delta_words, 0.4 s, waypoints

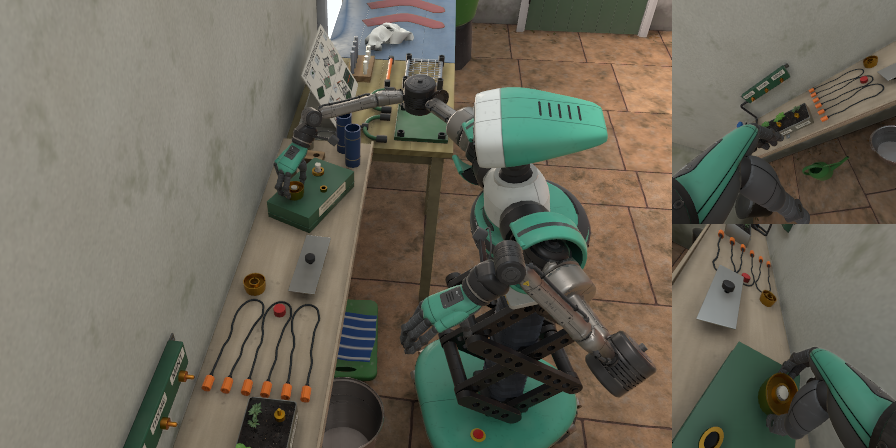R -152 1227 1548, -2 100 1, -65 -1 -76, 53, tips 14 10 124, 24 78 125, 6 78 125, -10 40 60, -21 40 54. L 170 982 789, 0 100 0, 99 0 10, 96, tips 15 12 123, 21 -106 124, 4 -106 125, -13 -107 122, -28 -104 102. Base. Camera 1316, -1 66 75, 100 2 0

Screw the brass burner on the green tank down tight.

R up 1 cw 15 close 15t504523497i499488498m500489497r500501496l500501497 L right 1 B500500500
